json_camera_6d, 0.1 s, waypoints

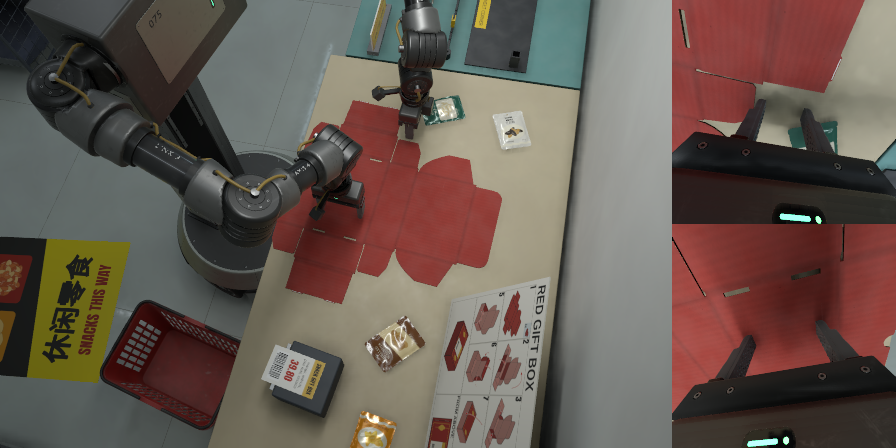R 13 -38 1407, 9 40 91, -95 -24 20, 85. L 193 -249 1480, 9 39 91, 30 -89 35, 50. Base. Camera 1288, -9 -39 -91
{"right": {"position": [0.013, -0.038, 1.407], "rotation": [-0.300, 0.885, -0.356, -0.950, -0.242, 0.199], "gripper": 0.085}, "left": {"position": [0.193, -0.249, 1.480], "rotation": [-0.949, -0.243, 0.200, 0.301, -0.886, 0.352], "gripper": 0.050}, "base": [0.000, 0.000, 0.000]}

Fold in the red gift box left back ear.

{"right": {"position": [0.013, -0.034, 1.416], "rotation": [-0.298, 0.889, -0.348, -0.950, -0.242, 0.196], "gripper": 0.085}, "left": {"position": [0.193, -0.241, 1.480], "rotation": [-0.950, -0.243, 0.198, 0.301, -0.884, 0.357], "gripper": 0.050}, "base": [0.000, 0.000, 0.000]}
